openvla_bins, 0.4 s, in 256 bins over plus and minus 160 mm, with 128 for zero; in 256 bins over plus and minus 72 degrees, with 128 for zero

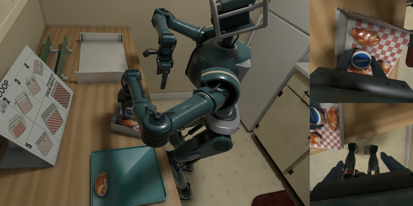R 29 -119 1019, -11 72 69, -15 -70 70, 110. L -116 47 965, -12 73 67, 97 23 -7, 54. Base. Camera 737, 12 -72 -68

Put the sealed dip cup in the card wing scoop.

128 128 128 128 128 128 255 127 131 130 128 128 128 148 128 128 128
